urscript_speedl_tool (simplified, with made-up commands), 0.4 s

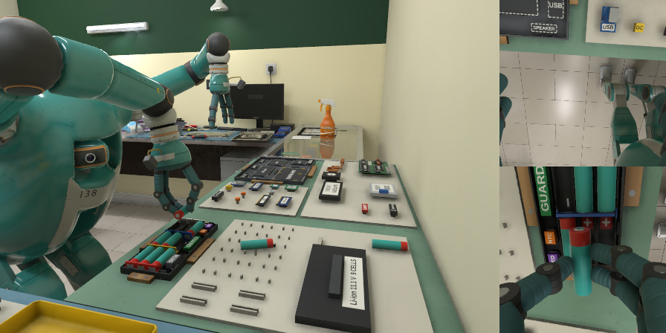R -151 263 723, 19 98 -7, -94 20 27, 12, tips 0 -16 145, 12 13 146, -12 13 146. L -95 123 1121, 0 100 0, -28 0 -96, 126, tips 0 75 145, 12 -74 147, -12 -74 147. Base. Camera 327, 0 24 97, 100 2 0

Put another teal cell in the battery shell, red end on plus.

right: speedl(in_tool([0.008, -0.002, 0.014, 0.00, 0.00, 0.00]), a=5)
right: rq_move(255)
right: set_thumb([0.000, 0.000, 0.000])
right: set_index([0.000, 0.000, 0.000])
right: set_middle([0.000, 0.000, 0.000])
left: speedl(in_tool([0.000, 0.000, 0.000, 0.00, 0.00, 0.00]), a=5)
left: rq_move(0)
left: set_thumb([0.000, 0.000, 0.000])
left: set_index([0.000, 0.000, 0.000])
left: set_middle([0.000, 0.000, 0.000])
set_base([-0.001, 0.000, 0.000])
